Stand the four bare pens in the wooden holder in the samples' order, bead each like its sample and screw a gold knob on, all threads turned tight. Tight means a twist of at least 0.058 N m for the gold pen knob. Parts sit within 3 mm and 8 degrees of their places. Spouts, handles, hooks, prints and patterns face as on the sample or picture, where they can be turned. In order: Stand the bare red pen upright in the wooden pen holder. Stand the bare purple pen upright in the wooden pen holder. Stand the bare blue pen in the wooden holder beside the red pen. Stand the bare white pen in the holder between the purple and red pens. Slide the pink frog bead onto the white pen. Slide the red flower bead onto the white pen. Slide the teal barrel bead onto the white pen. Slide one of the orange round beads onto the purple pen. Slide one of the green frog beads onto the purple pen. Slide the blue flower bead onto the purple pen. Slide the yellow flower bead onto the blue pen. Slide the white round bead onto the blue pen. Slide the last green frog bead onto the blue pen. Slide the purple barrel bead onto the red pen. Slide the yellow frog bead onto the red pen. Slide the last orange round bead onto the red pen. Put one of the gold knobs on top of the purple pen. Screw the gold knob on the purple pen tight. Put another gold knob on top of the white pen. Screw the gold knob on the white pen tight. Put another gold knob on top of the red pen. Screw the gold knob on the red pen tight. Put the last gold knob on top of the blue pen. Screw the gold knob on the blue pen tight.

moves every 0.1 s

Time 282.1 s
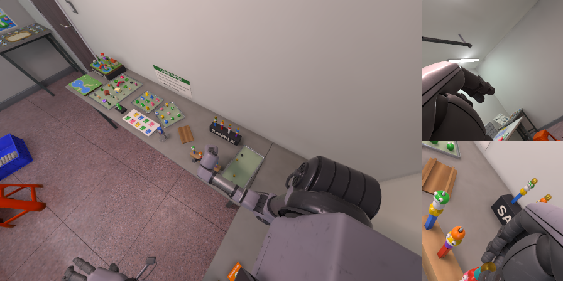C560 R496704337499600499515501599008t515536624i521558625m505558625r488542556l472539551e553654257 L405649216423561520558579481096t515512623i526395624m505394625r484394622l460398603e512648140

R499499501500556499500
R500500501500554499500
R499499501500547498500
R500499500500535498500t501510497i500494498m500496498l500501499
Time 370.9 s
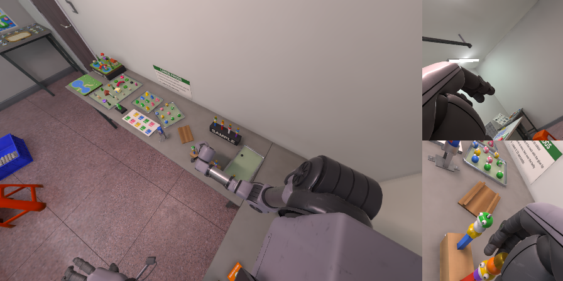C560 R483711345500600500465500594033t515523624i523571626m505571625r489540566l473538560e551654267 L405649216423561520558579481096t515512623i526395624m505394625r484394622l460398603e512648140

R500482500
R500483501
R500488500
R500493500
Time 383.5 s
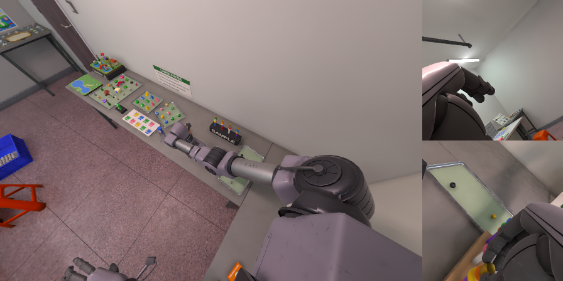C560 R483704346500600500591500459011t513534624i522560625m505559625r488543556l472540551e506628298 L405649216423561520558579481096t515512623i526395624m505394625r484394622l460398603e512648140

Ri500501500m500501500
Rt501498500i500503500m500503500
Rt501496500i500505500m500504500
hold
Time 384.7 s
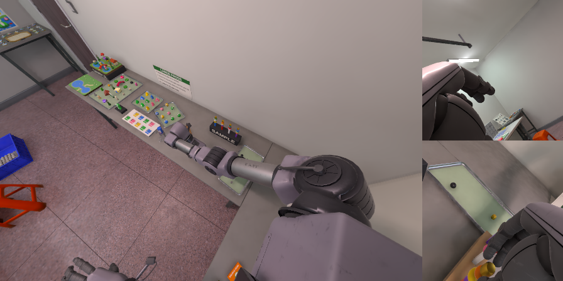C560 R483704346500600500592500461021t515529624i522565625m505564625r489540565l473538559e506628298 L405649216423561520558579481096t515512623i526395624m505394625r484394622l460398603e512648140

R500501500500458501500
R500502497500448500500
R500501498501445500500
R500500499501445500500
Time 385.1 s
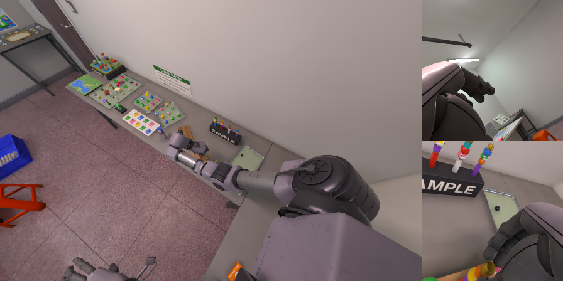C560 R483704346499600499597501526021t515529624i522565625m505564625r489540566l473538559e515640283 L405649216423561520558579481096t515512623i526395624m505394625r484394622l460398603e512648140

R501501499501443500500
R501501499501444500500
R500500500501445501500
R500500500500444501500
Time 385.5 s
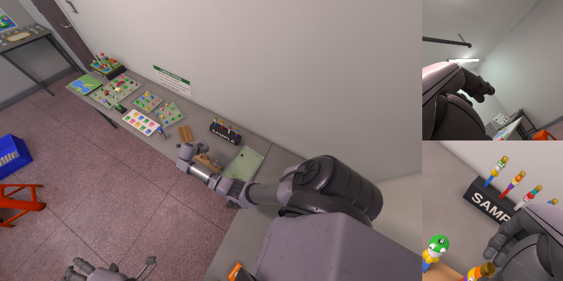C560 R483704346500600499549501587021t515529624i522565625m505565625r489540566l473538559e532650270 L405649216423561520558579481096t515512623i526395624m505394625r484394622l460398603e512648140

R501500500500444501500
R501500500501445501500
R500499500501445501500
R500499500500445501500
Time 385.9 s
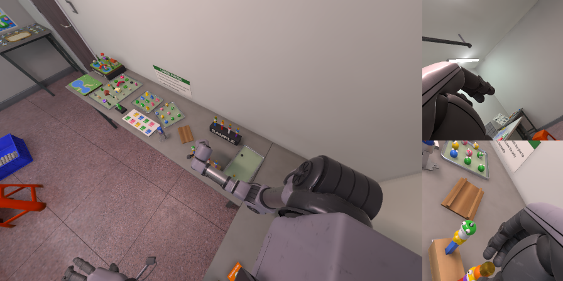C560 R483705345501600499472501596021t515529624i522565625m505565625r489540566l473538559e550654267 L405649216423561520558579481096t515512623i526395624m505394625r484394622l460398603e512648140

R500499501500445501500
R500500501500445501500
R500500500500445501500
R500498501499455502500
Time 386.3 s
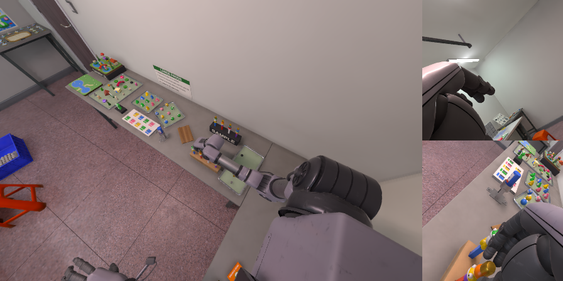C560 R483705345502600501412501548021t515529624i522565625m505565625r489540566l473538559e563652279 L405649216423561520558579481096t515512623i526395624m505394625r484394622l460398603e512648140

R500498501499466502500
R500499500499480501500
hold
hold
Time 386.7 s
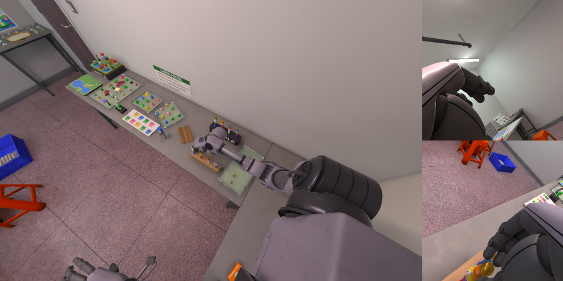C560 R483704345500600501401500517021t515529624i522565625m505565625r489540566l473538559e566649288 L405649216423561520558579481096t515512623i526395624m505394625r484394622l460398603e512648140

Rt500502500i500499500m500498500
Rt500505500i500496500m500495500
Rm500495500
Rt500505500i500496500m500495500
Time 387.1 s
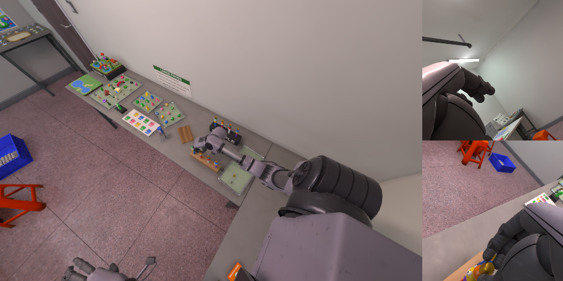C560 R483704345500600500402500517014t515532624i522562625m505560625r489540566l473538559e566649288 L405649216423561520558579481096t515512623i526395624m505394625r484394622l460398603e512648140

Rt500504500i500496500m500495500
Rt500502500i500496500m500495500
Ri500499500m500499500
Rt501514495i500495498m500495497r500500499l500500499
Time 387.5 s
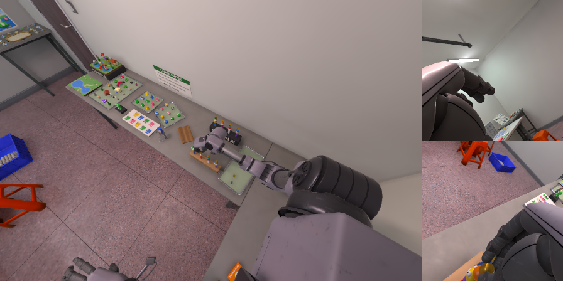C560 R483704345500600500402500518010t515533625i522560626m505557626r489540566l473538559e566649288 L405649216423561520558579481096t515512623i526395624m505394625r484394622l460398603e512648140

Rt503526490i499490496m500490494r500500497l500500497
Rt504532485i499485494m500486492
R500500500500501500500i499484494r500500497
R500500500500508500500i499483493m500485492r500500497l500500498
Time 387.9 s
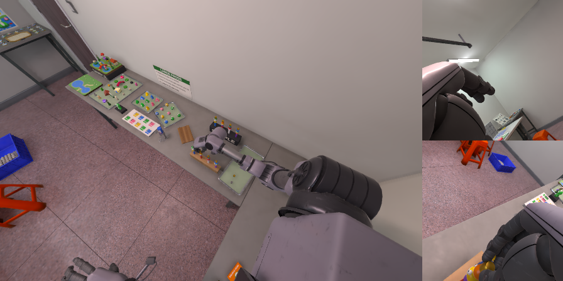C560 R483704346500600500402500518006t515537624i522560625m505557625r489540562l473538556e566649288 L405649216423561520558579481096t515512623i526395624m505394625r484394622l460398603e512648140

R500500500500515500500l500500498
R500501499500519500500r500500497l500500498
R500501500500520500500l500501498
R500500500500520499500r500501497l500501498
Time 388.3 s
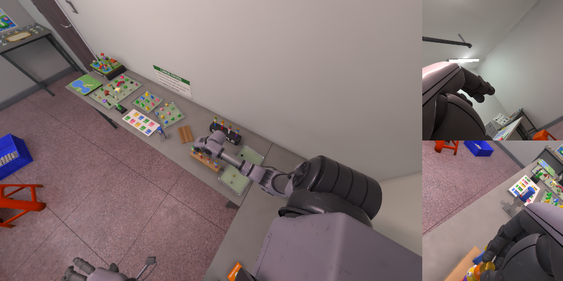C560 R483704346500600500409500541006t513537624i522559625m505557625r489540559l473538554e565651282 L405649216423561520558579481096t515512623i526395624m505394625r484394622l460398603e512648140

R500500500500520499500
R500500500500520500500t507530486l500501498
R500500500500520500500i499485494r500501499
R500500500500520499500
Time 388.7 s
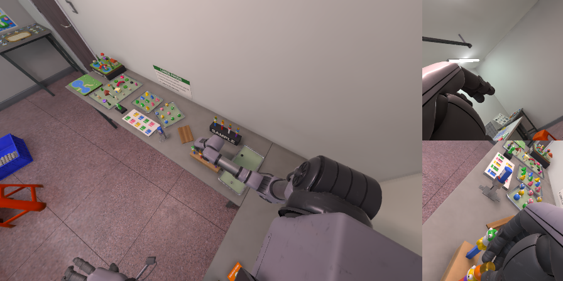C560 R483704345500600500424500565006t512537624i522559625m505557625r488541557l472539551e561653275 L405649216423561520558579481096t515512623i526395624m505394625r484394622l460398603e512648140

R499500500500520499500t508527488i499486495m500486493r500501499l500501499
R499500500500520500500t508528487i499485494m500486492r500501499
R499500500500519500500t509530486i499484494m500485492
R499500500500516500500
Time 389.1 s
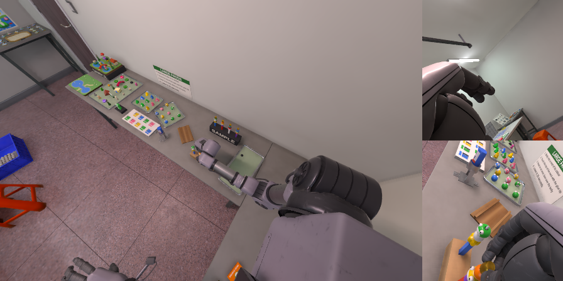C560 R483704345500600499446501584006t513537624i522559625m505556625r488543556l472540550e556653270 L405649216423561520558579481096t515512623i526395624m505394625r484394622l460398603e512648140

R500500500500512500500
R500500500500507500500
hold
hold
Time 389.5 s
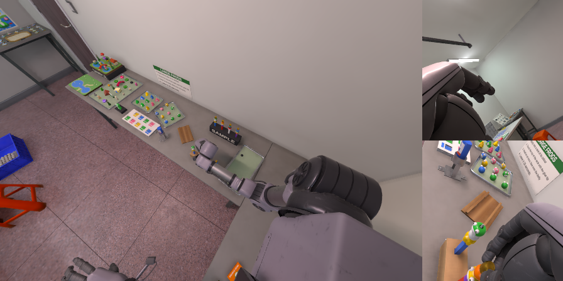C560 R483704345500600499455501589006t513537624i522559625m505556625r488543556l472540550e554654268 L405649216423561520558579481096t515512623i526395624m505394625r484394622l460398603e512648140

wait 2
R499500501
hold
Rt509530485i499484493
hold
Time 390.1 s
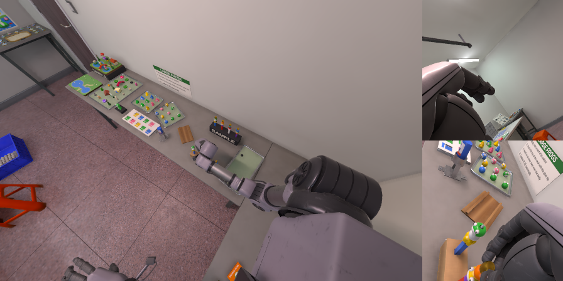C560 R483704345500600499455501589006t513537624i522559625m505556625r488543556l472540550e554654269 L405649216423561520558579481096t515512623i526395624m505394625r484394622l460398603e512648140

hold
Rt505516494i499491497m500493496
Rt499500500i500499500m500500501
Rt500499500i500501500m500501500
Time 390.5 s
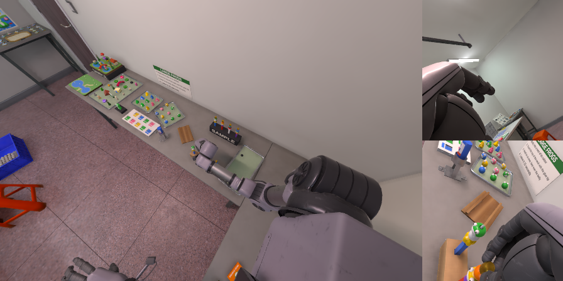C560 R483704346500600499455501589008t513535624i522560625m505556625r488543556l472540550e554654269 L405649216423561520558579481096t515512623i526395624m505394625r484394622l460398603e512648140

R499500500500501500500m500501500
Rt501500500i500501500
Ri500501500m500501500
Rt501496500i500505500m500505500r500500501
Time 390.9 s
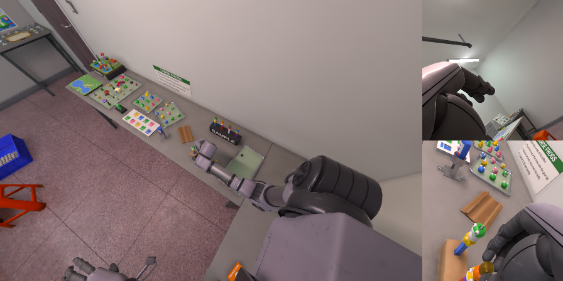C560 R483704346500600499456501590011t513533624i522562625m505558625r488543556l472540550e553654268 L405649216423561520558579481096t515512623i526395624m505394625r484394622l460398603e512648140

Rt502493500i501507500m500508500r500498505l500499504
Ri500505500r500497506
Rt501497500i500501500m500504500r500498507l500499504
Rr500499505l500499504
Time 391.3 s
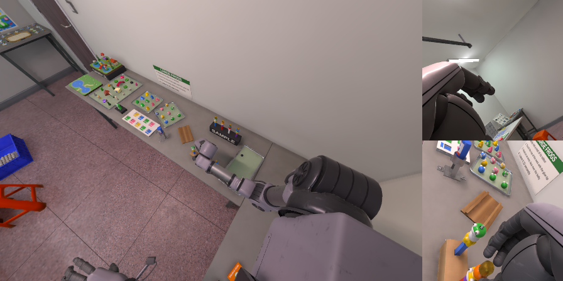C560 R483704345500600499456501590024t515527624i522567625m505565625r489540563l473539555e553654268 L405649216423561520558579481096t515512623i526395624m505394625r484394622l460398603e512648140

Rr500500504l500499504
Ri500499500l500499504
hold
hold
R499500500
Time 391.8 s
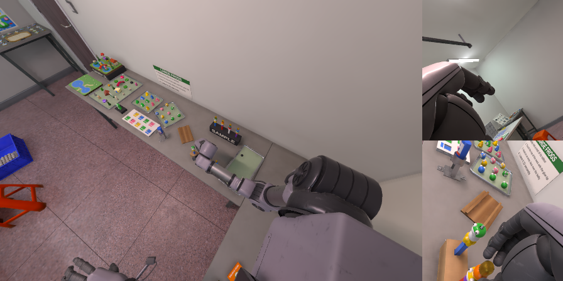C560 R483704345500600499456501590023t515527624i522566625m505566625r489540566l473538559e553654268 L405649216423561520558579481096t515512623i526395624m505394625r484394622l460398603e512648140

R497500499t500501500i500498500m500499500
Rt500504500i500495500m500495500
Rt500504500
Rt500504500i500495500m500495500
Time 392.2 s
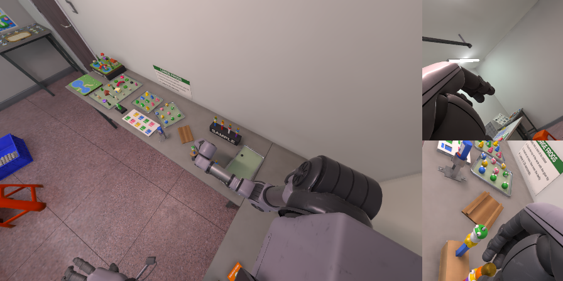C560 R482704345500600499456501590015t515531624i522561625m505561625r489540566l473538559e553654268 L405649216423561520558579481096t515512623i526395624m505394625r484394622l460398603e512648140

Rt500504500i500495500m500495500
Rt500504500i499495500m500495500
Rt500502500i499494500m500495500
Ri500498499m500499499
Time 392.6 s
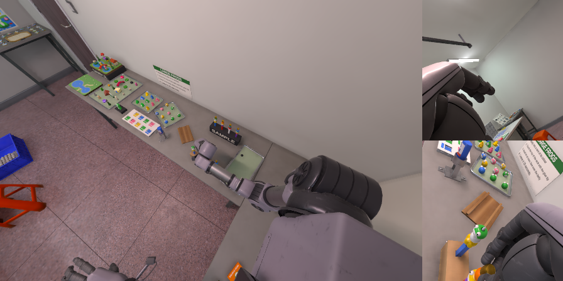C560 R482704345500600499456501590010t515532625i521557626m505557626r489540566l473538559e553654268 L405649216423561520558579481096t515512623i526395624m505394625r484394622l460398603e512648140

Rt501507497i500497498m500498498r500500499l500500499
Rt502513496i500497498m500497498r500500497l500500497
Ri500495498m500496498
R501499500m500495498r500500497
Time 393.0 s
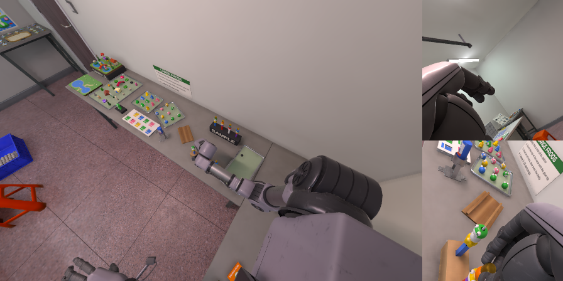C560 R482704345500600499456501590008t515534624i521558625m505558625r489540563l473538557e553654268 L405649216423561520558579481096t515512623i526395624m505394625r484394622l460398603e512648140

R502499500t501507498i500496498m500496498l500500499
R502500501t500502499i500499499m500499499r500500501l500500501
Rt500499500i500501500m500501500
R500500500
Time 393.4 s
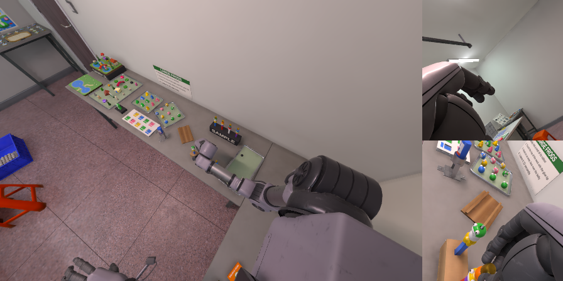C560 R483704345500600499456501590011t515533624i521559625m505559625r489540563l473538557e553654268 L405649216423561520558579481096t515512623i526395624m505394625r484394622l460398603e512648140

Rt500499500i500501500m500501500
Ri500501500m500501500
Rt500497500i500503500m500503500
Rt500495500i501507500m500506500r500500501
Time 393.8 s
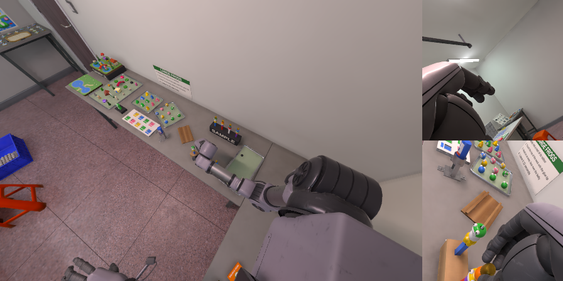C560 R483704345500600499456501590015t515531624i522561625m505561625r489540564l473538557e553654268 L405649216423561520558579481096t515512623i526395624m505394625r484394622l460398603e512648140

Ri501506500r500500502l500500501
Rt500498500l500500502
hold
Rm500501500r500500501
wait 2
R501495500
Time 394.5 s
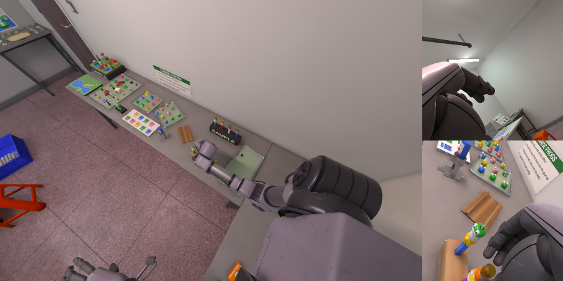C560 R483704345500600499456501590024t515528624i522566625m505566625r489540566l473538559e553654268 L405649216423561520558579481096t515512623i526395624m505394625r484394622l460398603e512648140

R503489499500499500500
R510483495500496500500
R518479490500492500500
R530480485500488500500
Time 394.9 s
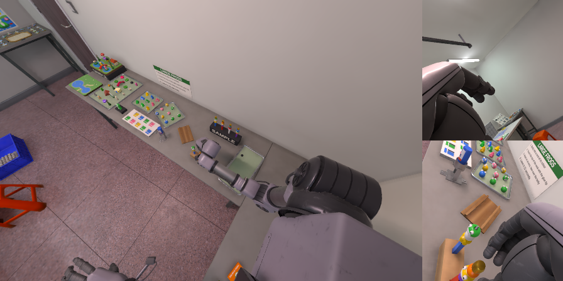C560 R487698343500600500451500587024t515528624i522566625m505566625r489540566l473538559e559654267 L405649216423561520558579481096t515512623i526395624m505394625r484394622l460398603e512648140

R538486481500485500500i500499500m500499500
R544493478500482500500t500503500
R545499477500481500500t500500501
R546504477500481500500t500502500i500499500m500499500
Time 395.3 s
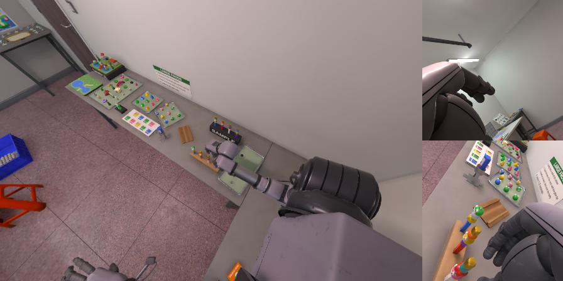C560 R504694334500600500431500573021t515529624i522565625m505565625r489540566l473538559e585649267 L405649216423561520558579481096t515512623i526395624m505394625r484394622l460398603e512648140

R546509477499481500500t500499500i500500501m500500501
R545513477499481500500i500501500m500501500
R543517478500481500500
R541523480500481501500
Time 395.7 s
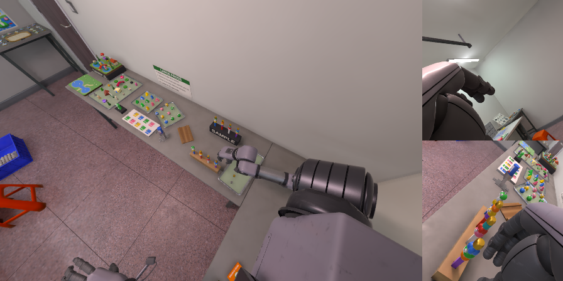C560 R522699325501600501414500551022t515528624i522566625m505566625r489540566l473538559e611633271 L405649216423561520558579481096t515512623i526395624m505394625r484394622l460398603e512648140

R538528481499482501500
R533534484499482500500
R528538486500482500500i500499500
R520541490500482500500
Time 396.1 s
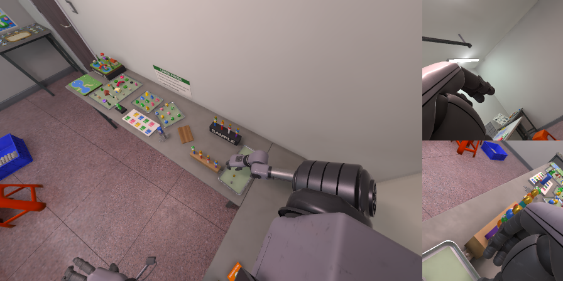C560 R536713318500600500404500527023t515528624i522566625m505566625r489540566l473538559e619625273 L405649216423561520558579481096t515512623i526395624m505394625r484394622l460398603e512648140

R515541493500483500500
R507532496500487500500
R504521497500491500500
R502510499
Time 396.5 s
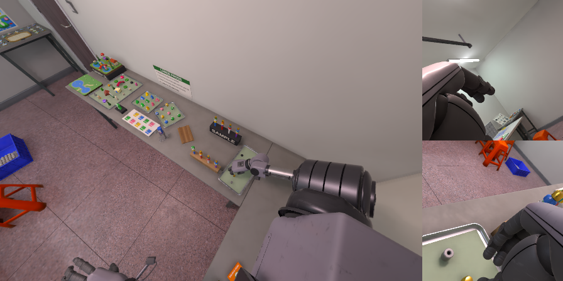C560 R541726315499600501400499508022t515528624i522565625m505566625r489540566l473538559e615629274 L405649216423561520558579481096t515512623i526395624m505394625r484394622l460398603e512648140

R500503500
hold
hold
R500504500
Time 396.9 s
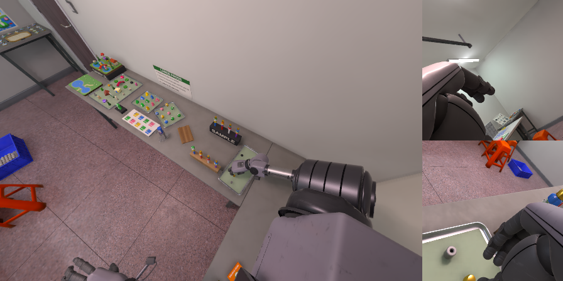C560 R540727315500600501400500507022t515528624i522565625m505566625r489540566l473538559e614630274 L405649216423561520558579481096t515512623i526395624m505394625r484394622l460398603e512648140

R500510500
R500517500499500499500
R500522499
R500523500
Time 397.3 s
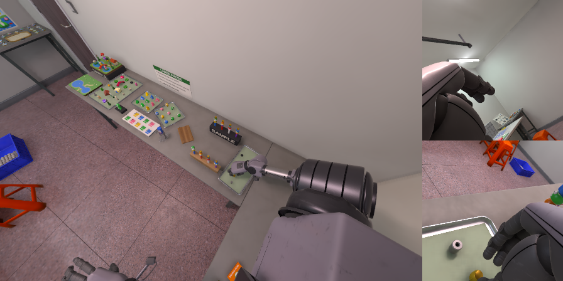C560 R541733315500600500400500507022t515528624i522565625m505566625r489540566l473538559e610634273 L405649216423561520558579481096t515512623i526395624m505394625r484394622l460398603e512648140

R500520500
R500514500
R500509500
hold
